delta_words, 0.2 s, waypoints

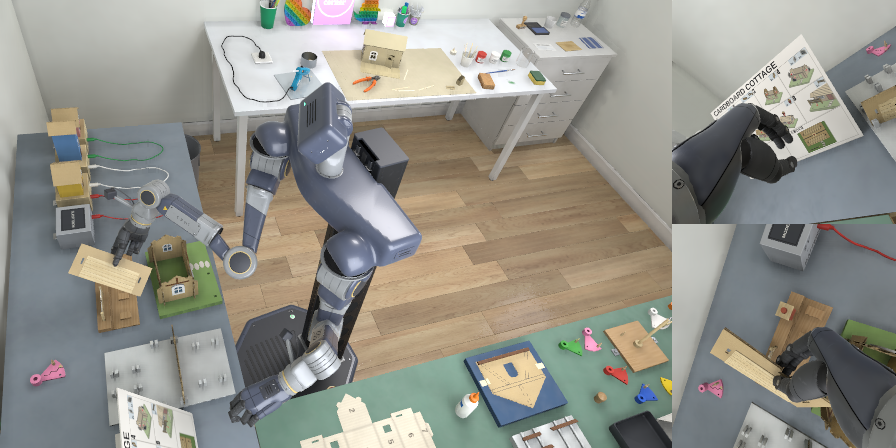R -425 1245 876, -22 54 -81, -37 72 58, 0, tips 15 38 124, 24 53 125, 6 52 126, -10 41 58, -22 41 52. L -16 1216 460, -30 94 -16, 82 34 45, 18, tips 15 -30 125, 23 -63 125, 6 -63 126, -9 -40 65, -22 -39 60. Base. Camera 2147, 13 74 66, 99 -17 0

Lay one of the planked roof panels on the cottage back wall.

R right 1 up 1 away 12 tipnear 3 cw 8 tipright 3t501507498i498496500m500496498r500500500l501500501 L right 0 open 1t500500500i500500500m500500500r500500500l500500500 B500500500
